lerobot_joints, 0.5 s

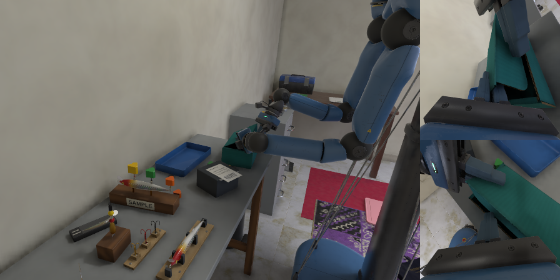R joints -25 6 103 19 -79 148, 502 66 948, 30 48 -83, 85 -53 0, 0. L joints 10 2 90 68 -68 34, 566 117 955, 53 -78 -33, -51 1 -86, 9. Torso joints 757. Base. Camera 262 1198 1402, 35 -86 -38, -92 -40 4
{"right_j1.pos": -25.0, "right_j2.pos": 5.6, "right_j3.pos": 103.3, "right_j4.pos": 18.5, "right_j5.pos": -79.3, "right_j6.pos": 148.3, "right_grip.pos": 0, "left_j1.pos": 9.9, "left_j2.pos": 1.8, "left_j3.pos": 89.8, "left_j4.pos": 67.9, "left_j5.pos": -67.5, "left_j6.pos": 34.4, "left_grip.pos": 10, "t1.pos": 756.5, "forward.pos": 0.0, "left.pos": 0.0, "turn_left.pos": 0.0}

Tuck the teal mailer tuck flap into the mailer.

{"right_j1.pos": -25.7, "right_j2.pos": 4.1, "right_j3.pos": 106.4, "right_j4.pos": 18.0, "right_j5.pos": -80.6, "right_j6.pos": 149.5, "right_grip.pos": 0, "left_j1.pos": 10.3, "left_j2.pos": 0.0, "left_j3.pos": 87.4, "left_j4.pos": 74.1, "left_j5.pos": -64.5, "left_j6.pos": 21.8, "left_grip.pos": 8, "t1.pos": 756.6, "forward.pos": 0.1, "left.pos": -0.2, "turn_left.pos": 0.0}
